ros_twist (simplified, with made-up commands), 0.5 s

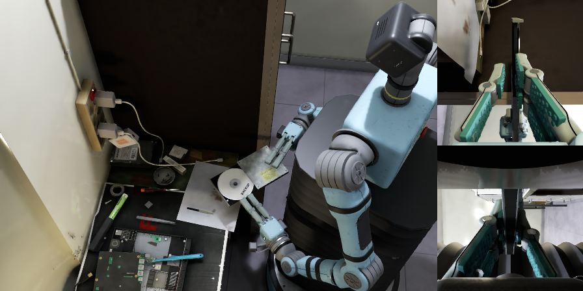R 286 48 776, -1 100 0, -1 0 -100, 11. L 275 207 767, 92 -39 0, 0 0 100, 13. Camera -108 881 2258, 32 -45 -83, -82 -57 -2

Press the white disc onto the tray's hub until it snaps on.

right_twist: {linear: {x: 0.000, y: 0.000, z: 0.000}, angular: {x: 0.00, y: 0.00, z: 0.00}}
right_gripper: {position: 0.000}
left_twist: {linear: {x: 0.000, y: 0.000, z: 0.003}, angular: {x: 0.00, y: 0.00, z: 0.00}}
left_gripper: {position: 0.013}
